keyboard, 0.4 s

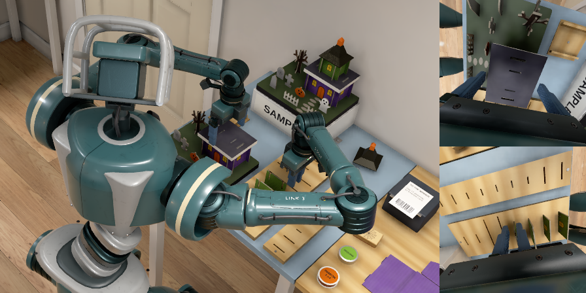R 315 1229 1110, -1 100 0, -70 0 -72, 16. L 131 1213 1269, 0 100 0, 69 0 72, 110. Base. Camera 1320, 6 71 70, 100 -9 0

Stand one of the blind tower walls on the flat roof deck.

R> a3 w3 L> a51 r41 w44
